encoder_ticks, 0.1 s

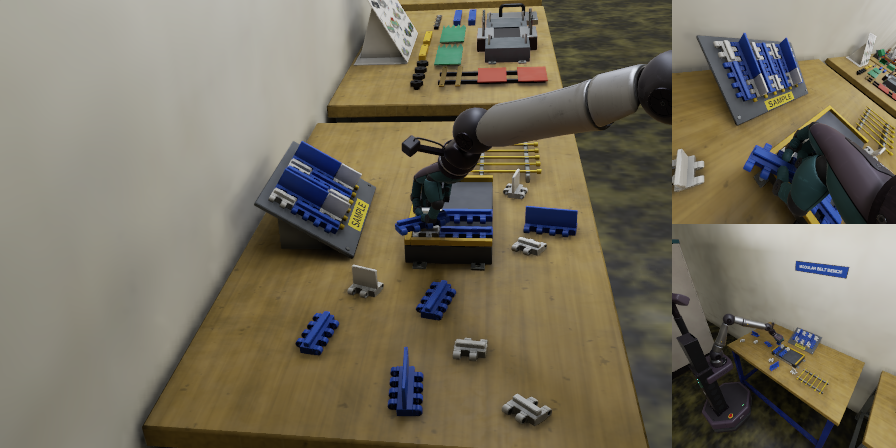R joints 14 31 -19 82 -1 34 40, 605 -292 91, 17 15 -97, 46 -89 -6, 1, tips 18 35 106, 19 57 108, 7 45 64, -10 42 57, -22 42 52. Torso joints 530. Base. Camera 471 1023 766, 20 -87 -45, -98 -18 -8
2206,2402,1827,2983,2038,2432,2508,1,18,35,106,19,57,108,7,45,64,-10,42,57,-22,42,52,530,0,0,2048

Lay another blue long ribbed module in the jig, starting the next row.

2242,2455,1781,2910,2046,2479,2573,0,18,38,105,19,53,106,7,45,64,-11,42,56,-21,42,52,530,0,0,2048
